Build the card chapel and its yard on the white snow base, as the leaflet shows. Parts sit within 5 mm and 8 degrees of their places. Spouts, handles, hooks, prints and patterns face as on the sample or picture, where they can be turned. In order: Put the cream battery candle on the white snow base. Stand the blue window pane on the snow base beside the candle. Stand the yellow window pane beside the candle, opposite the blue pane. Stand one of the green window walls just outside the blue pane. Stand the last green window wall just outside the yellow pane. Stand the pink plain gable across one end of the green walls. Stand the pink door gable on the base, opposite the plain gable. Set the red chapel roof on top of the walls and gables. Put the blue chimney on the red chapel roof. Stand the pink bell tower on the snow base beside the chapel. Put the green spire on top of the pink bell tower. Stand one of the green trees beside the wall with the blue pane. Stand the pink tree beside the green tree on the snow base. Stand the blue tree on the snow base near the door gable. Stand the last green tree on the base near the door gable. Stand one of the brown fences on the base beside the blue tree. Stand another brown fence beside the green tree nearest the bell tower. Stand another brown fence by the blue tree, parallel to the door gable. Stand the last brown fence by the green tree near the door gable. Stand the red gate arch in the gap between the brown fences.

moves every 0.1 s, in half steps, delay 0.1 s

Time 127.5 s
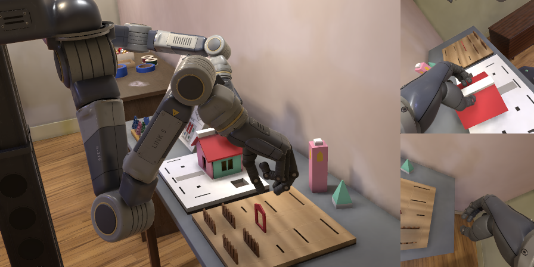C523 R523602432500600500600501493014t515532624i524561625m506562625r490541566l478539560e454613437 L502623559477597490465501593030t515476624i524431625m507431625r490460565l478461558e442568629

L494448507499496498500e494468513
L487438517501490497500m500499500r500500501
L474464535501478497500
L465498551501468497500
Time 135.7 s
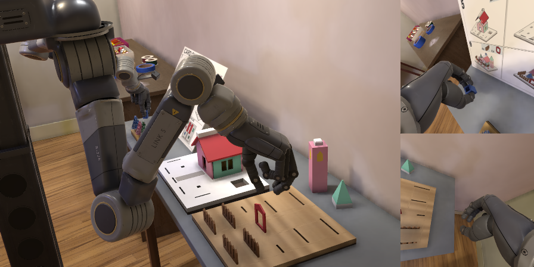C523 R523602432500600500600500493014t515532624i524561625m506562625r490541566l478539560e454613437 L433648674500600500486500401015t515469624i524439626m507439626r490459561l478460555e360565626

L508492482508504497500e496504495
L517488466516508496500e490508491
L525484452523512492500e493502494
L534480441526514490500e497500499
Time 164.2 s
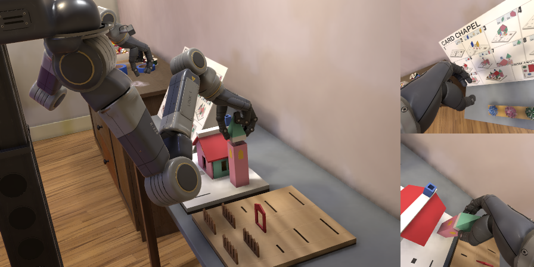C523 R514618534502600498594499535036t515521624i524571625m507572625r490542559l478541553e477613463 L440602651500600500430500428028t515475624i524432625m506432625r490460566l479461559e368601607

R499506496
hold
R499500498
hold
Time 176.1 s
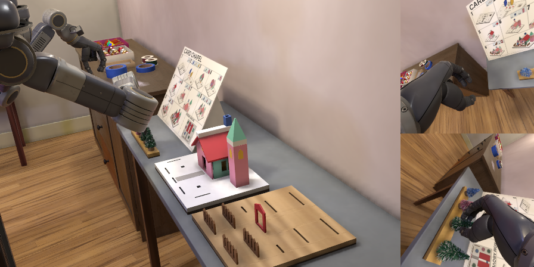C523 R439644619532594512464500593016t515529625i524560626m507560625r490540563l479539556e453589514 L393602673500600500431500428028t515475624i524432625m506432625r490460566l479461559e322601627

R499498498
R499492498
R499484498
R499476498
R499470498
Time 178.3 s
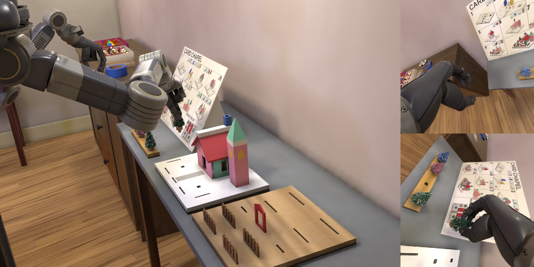C523 R473626601533594503489500599016t515529625i524559626m507559625r490541561l478540555e462582496 L393602673500600500431500428028t515475624i524432625m506432625r490460566l479461559e322601628

R593482451500520500500
R588502455500520500500
R577526461500518500500
R550552473500512500500
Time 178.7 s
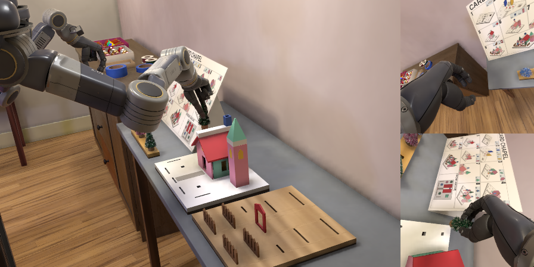C523 R494624591532595498505500600016t515529625i524559626m507559625r490541561l478540555e463580490 L393602673500600500431500428028t515475624i524432625m506432625r490460566l479461559e322601628

R520564486e489520500
R504554494
R499534498
R497516499500500500500
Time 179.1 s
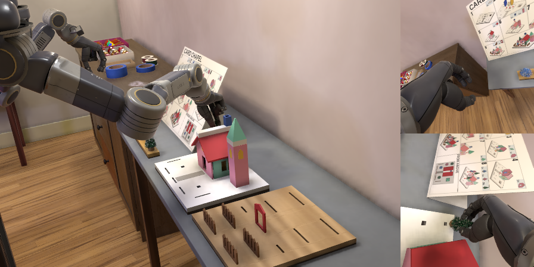C523 R501636587532595496511501599016t515529625i524559626m507559625r490541561l478540555e461584489 L393602673500600500431500428028t515475624i524432625m506432625r490460566l479461559e322601627

hold
hold
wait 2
R499504498
R499508498
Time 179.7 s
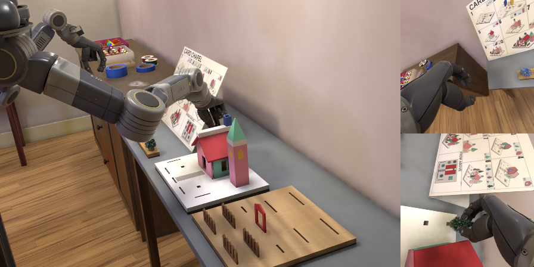C523 R501638587532595496511501599016t515529625i524559626m507559625r490541561l478540555e460585489 L393602673500600500431500428028t515475624i524432625m506432625r490460566l479461559e322601627

R497508499
R497504497
R499504496
R499504498
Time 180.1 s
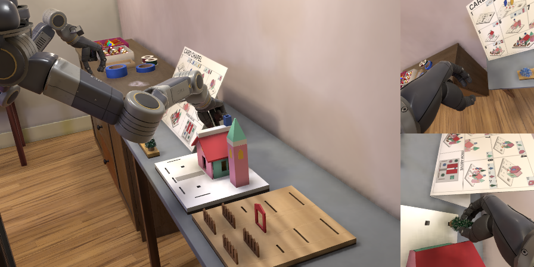C523 R501640587532595496511501599016t515529625i524559626m507559625r490541561l478540555e460586490 L393602673500600500431500428028t515475624i524432625m506432625r490460566l479461559e322601627

R497504499
R497504497
R499506496
R499506498
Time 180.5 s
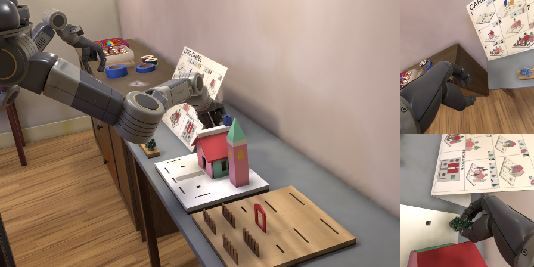C523 R501641587532595496511501599016t515529625i524559626m507559625r490541561l478540555e459586490 L393602673500600500431500428028t515475624i524432625m506432625r490460566l479461559e322601627

hold
hold
Rt501506498i500497499m500499499r499500499
hold
Rt501508498m500498499
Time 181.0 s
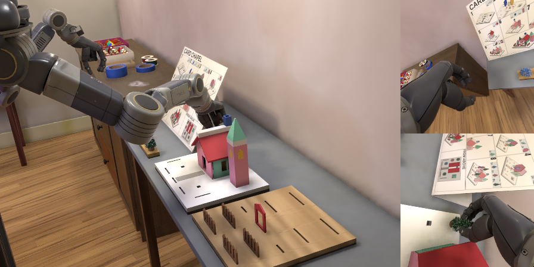C523 R501642587532595496511501599016t515529625i524559626m507559625r490541561l478540555e459586490 L393602673500600500431500428028t515475624i524432625m506432625r490460566l479461559e322601627

R499502496t501510498i499495499m499496499r500501498l500500498
R499504496502500499500r500501497
R499506496i499494498m499495499l501501498
R499504498r500501497l501501498
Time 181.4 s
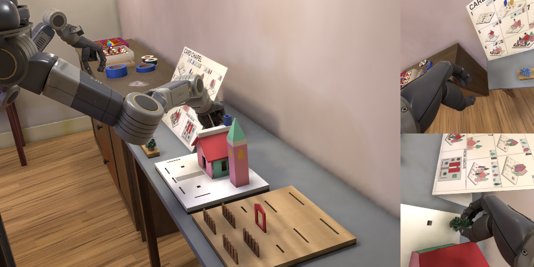C523 R501643587532595496511500599015t515530624i524560626m506560626r490541559l478541554e459587490 L393602673500600500431500428028t515475624i524432625m506432625r490460566l479461559e322601627

R499502498l500501498
hold
hold
Rt501505499i499498499m500498499
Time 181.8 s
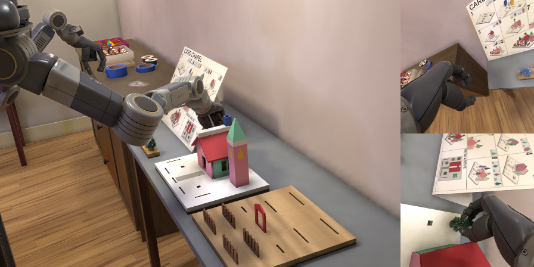C523 R501643587532595497511500599014t515530625i525559626m506559626r490542557l478542552e459587490 L393602673500600500431500428028t515475624i524432625m506432625r490460566l479461559e322601627

R499498498t501500500i500501500m500501500
Rt500498500i500501500m500502500
R499496498t500497500i500502500m500503500
Rt500496500i500504500m500504500
R499496496t500493500i500510500m500509500r500499502l501499502
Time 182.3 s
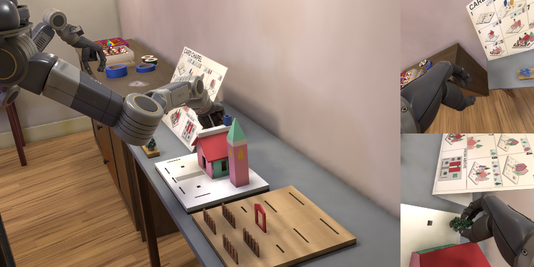C523 R501643587532595496511500599018t515528625i525561626m506561626r490542556l478542551e459587490 L393602673500600500431500428028t515475624i524432625m506432625r490460566l479461559e322601627

R499496496t500496500r500497503l500499502
Rt500499500i499505500r500499506l501498506
Rr500499504
Rr500500503l500500503
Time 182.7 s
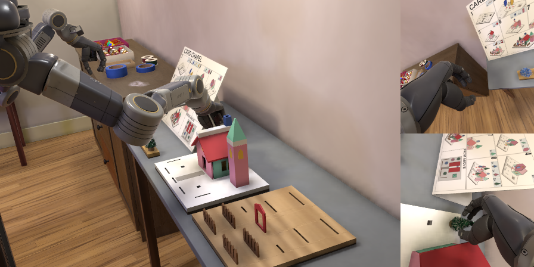C523 R501643587532595497511500599032t515523625i524570626m506570626r490540560l478540554e459587489 L393602673500600500431500428028t515475624i524432625m506432625r490460566l479461559e322601627

R499496498r500500502l500500502
R499486498r500500502l500500502
R497472499r500500502
R497448499r500500502
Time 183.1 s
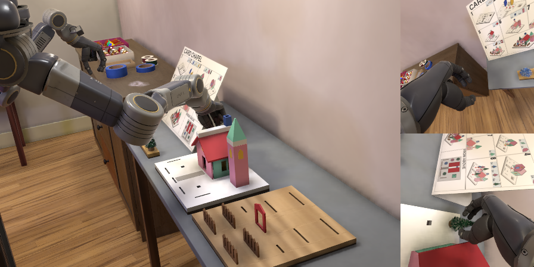C523 R501642587532595497511500599031t515524625i524570626m506570626r490540564l478540558e459587489 L393602673500600500431500428028t515475624i524432625m506432625r490460566l479461559e322601627

R497428499r500500502e519468493
R485416506500494500500e520462497
R469420515500488500500t500497500i500503500m501503500e517466505
R446450533501478497500t500496500i500504500m501504500e510480516
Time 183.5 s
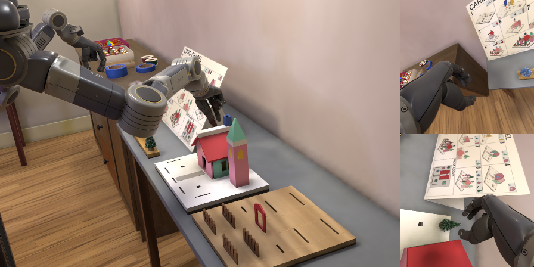C523 R500627588532595497509500600031t515524625i524570626m506570626r490540566l478540559e462581488 L393602673500600500431500428028t515475624i524432625m506432625r490460566l479461559e322601628

R425488546501468496500e503496525
R415506552500464494500e498504530
R415510552500466494500e495504534
R416510550502466493500e495504538
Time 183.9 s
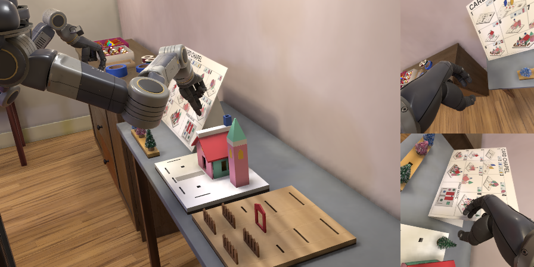C523 R485622598535594505488500599039t515520625i524574626m507574626r490540566l478540559e463579493 L393602673500600500431500428028t515475624i524432625m506432625r490460566l479461559e322601628

R416508550502464495500e495504538
R416508550502464495500e492504543
R416510550502466495500e491502546
R416510550503466497500e488502549
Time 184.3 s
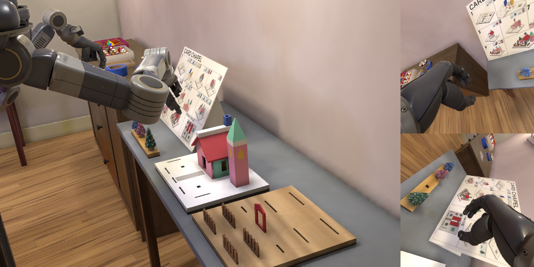C523 R467624610537592515462500592039t515520625i524574626m507574626r490540566l478540559e462579502 L393602673500600500431500428028t515475624i524432625m506432625r490460566l479461559e322601628

R419510551503464497500e485502552
R419508551504464494500e483500553
R418512549504466494500e479502554
R422522548505468496500e473508555
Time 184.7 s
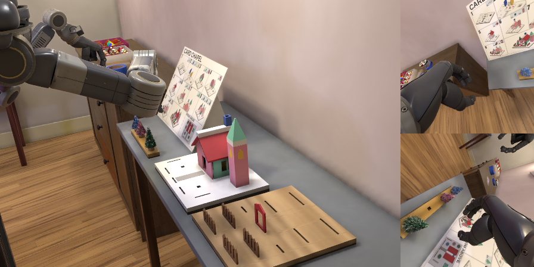C523 R449626623535590527439500579039t515520625i524574626m507574626r490540566l478540559e459579513 L393602673500600500431500428028t515475624i524432625m506432625r490460566l479461559e322601628

R429536543504470499500
R451556529504478499500
R473566514504488499500
R490554502
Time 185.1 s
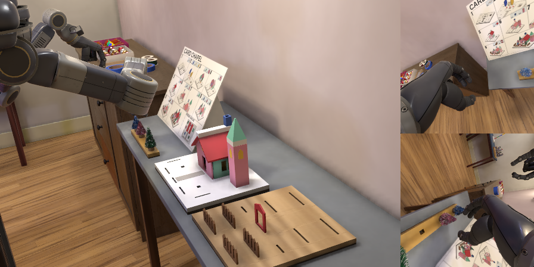C523 R434635633530589536423500564039t515520625i524574626m507574626r490540566l478540559e453583524 L393602673500600500431500428028t515475624i524432625m506432625r490460566l479461559e322601628

R497534497
R499514496500500500500
hold
R499498498
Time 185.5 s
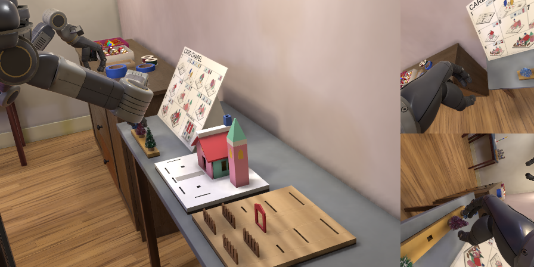C523 R433643633529588537422500562039t515520625i524574626m507574626r490540566l478540559e449587524 L393602673500600500431500428028t515475624i524432625m506432625r490460566l479461559e322601628

hold
R499500498
R501510497
R499520498t500501500i500498500m500498500
R499526498
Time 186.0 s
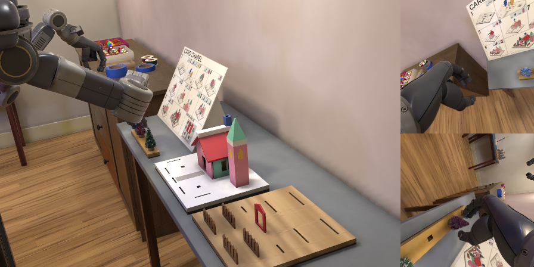C523 R433645633529588536422500562039t515520625i524574626m507574626r490540566l478540559e449587524 L393602673500600500431500428028t515475624i524432625m506432625r490460566l479461559e322601628

R499524498e494504502
R499514496
hold
hold
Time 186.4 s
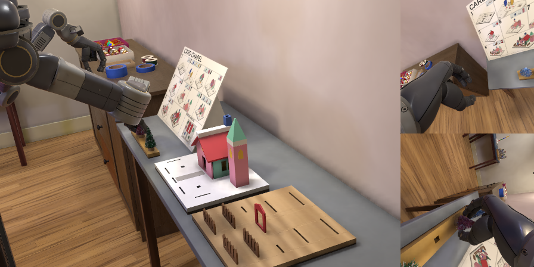C523 R433649633529588537422500562036t515521625i524572626m507572626r490540566l478540559e448589525 L393602673500600500431500428028t515475624i524432625m506432625r490460566l479461559e322601628

Rt500505500i500494500m500495500
Rt500506500i500493500m500494500
Rt500506500i500493500m500494500
Rt500505499i500493499m500494499
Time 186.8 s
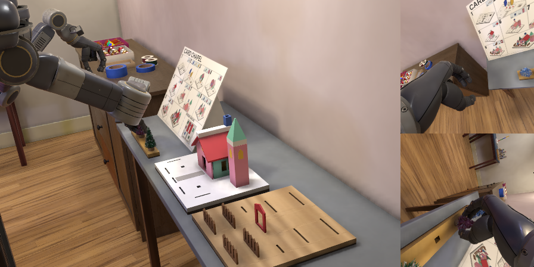C523 R433649633529588537422500562027t515525625i524566626m507567626r490540566l478540559e448589525 L393602673500600500431500428028t515475624i524432625m506432625r490460566l479461559e322601628

Rt500506499i500498499m500494499
Rt500501500m500494500
Rt500502499i499497499m500499499
Rt500505499i499495499m500499499r500500498l501500499
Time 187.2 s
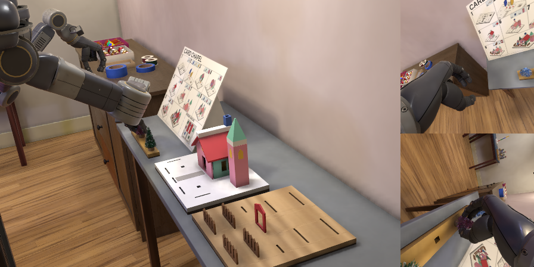C523 R433649633529588537422500562023t515526625i524565625m507563626r490540566l478540559e448589525 L393602673500600500431500428028t515475624i524432625m506432625r490460566l479461559e322601628

R499500498r500500497l501500498
Ri500497500
Rt501505499r500500497l500500498
hold
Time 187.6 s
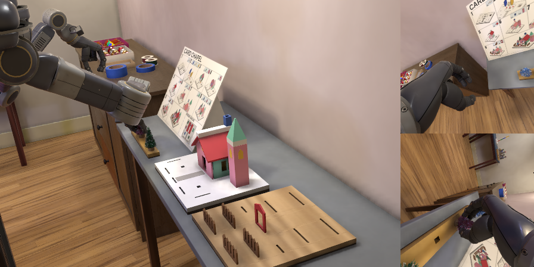C523 R433649633529588537422500562022t515527624i524564626m507563625r490540563l479540557e448589525 L393602673500600500431500428028t515475624i524432625m506432625r490460566l479461559e322601628

hold
R499492498i499496499r500501498l500500499
R499484498
R499476498
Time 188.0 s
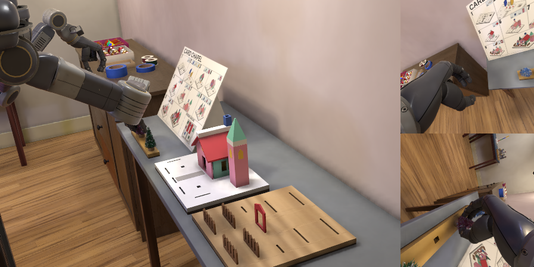C523 R433649633529588536422500563022t515527624i524564626m507563625r490540561l479540556e448588525 L393602673500600500431500428028t515475624i524432625m506432625r490460566l479461559e322601628

R499470496
R499472496
R499480498
R499490498
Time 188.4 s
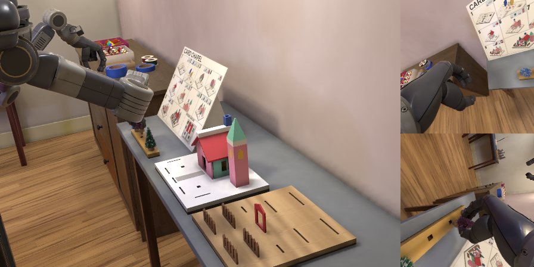C523 R433643633529588537422500562022t515527624i524564626m507563625r490541561l478540555e450587524 L393602673500600500431500428028t515475624i524432625m506432625r490460566l479461559e322601628

hold
hold
R499486496
R502472493500502500500
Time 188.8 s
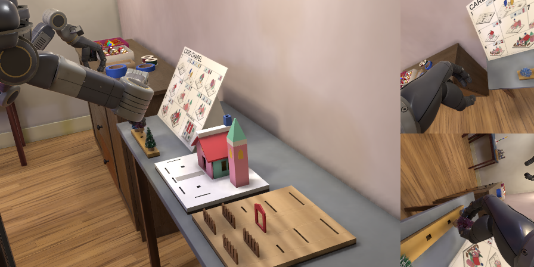C523 R433642633529588536422500563022t515527624i524564626m507563625r490541561l478540555e450586524 L393602673500600500431500428028t515475624i524432625m506432625r490460566l479461559e322601628

R517460481500510500500
R532458465500518500500e529484464
R549472448500528500500e531492446
R560494437501534502500e523506436
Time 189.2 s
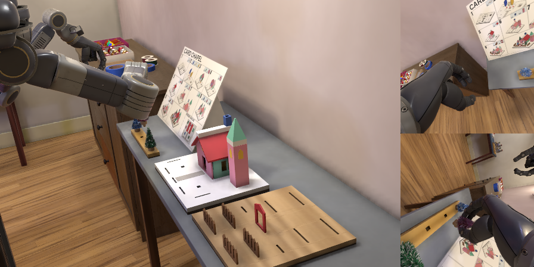C523 R438634628533588533428500570022t515527624i524564626m507563625r490541561l478540555e454584520 L393602673500600500431500428028t515475624i524432625m506432625r490460566l479461559e322601628

R563502434501536502500
R563504434500536500500
R563504434498536501500
R564504436500536500500
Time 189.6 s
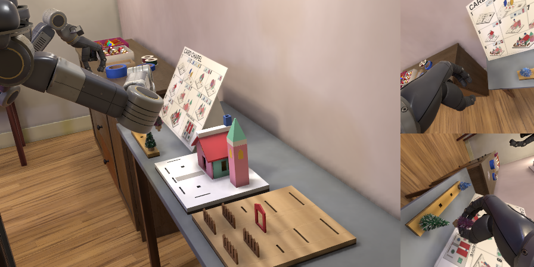C523 R453635613540589524450499587022t515527624i524564626m507563625r490541561l478540555e458586505 L393602673500600500431500428028t515475624i524432625m506432625r490460566l479461559e322601628

R566502435500536500500
R565502434500536500500
R565504434500536500500e488516451
R566504435501536502500
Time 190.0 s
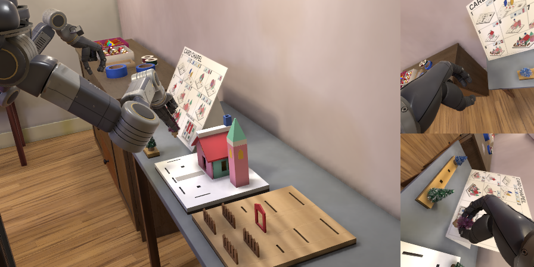C523 R468636599544589512476499597022t515527624i524564626m507563625r490541561l478540555e455592492 L393602673500600500431500428028t515475624i524432625m506432625r490460566l479461559e322601628

R566502435501536502500
R562506437500536500500
R552516449500530500500
R538526463500520500500
